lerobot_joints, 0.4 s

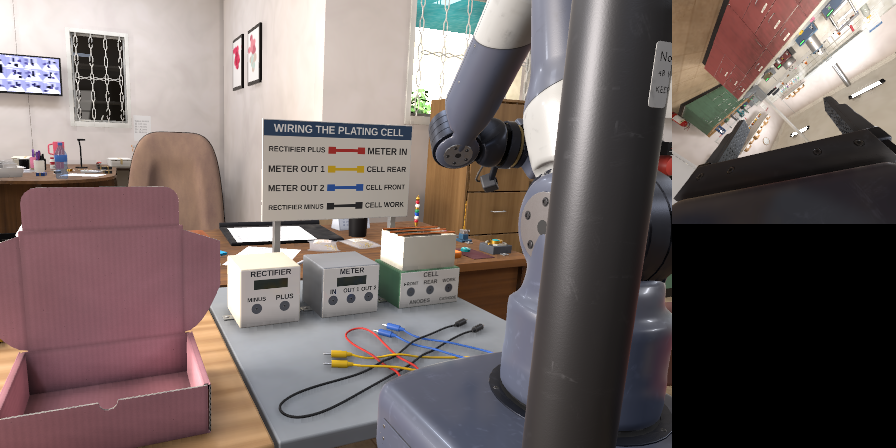R joints 8 20 120 -79 93 -14, 275 -251 379, -32 -94 -9, 84 -32 44, 110. Torso joints 517. Base. Camera -258 402 396, 90 -39 -18, -39 -92 3
{"j1.pos": 8.2, "j2.pos": 19.5, "j3.pos": 120.2, "j4.pos": -78.9, "j5.pos": 92.8, "j6.pos": -13.6, "grip.pos": 100, "t1.pos": 516.7, "forward.pos": 0.0, "left.pos": 0.0, "turn_left.pos": 0.0}

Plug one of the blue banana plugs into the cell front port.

{"j1.pos": 7.0, "j2.pos": 15.9, "j3.pos": 115.0, "j4.pos": -71.8, "j5.pos": 87.6, "j6.pos": -18.5, "grip.pos": 52, "t1.pos": 516.7, "forward.pos": 0.0, "left.pos": 0.0, "turn_left.pos": 0.0}
